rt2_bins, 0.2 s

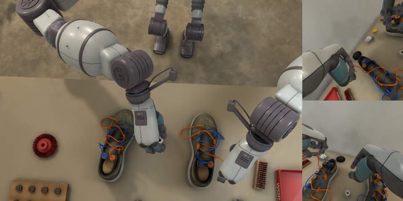R 874 9 206, 14 37 -92, 99 0 15, 3, tips 21 41 153, 24 75 155, 9 54 93. L 917 218 175, 3 8 -100, -94 34 0, 0, tips 25 -49 133, 28 -64 135, 8 -56 78. Base. Camera 980 5 1023, -27 -6 -96, -16 99 -1

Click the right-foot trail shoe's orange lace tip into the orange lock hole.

0 128 128 128 128 128 128 248 128 128 128 128 128 128 128 128 128 129 126 129 126 133 128 255 128 128 128 128 128 128 128 128 128 128 128 128
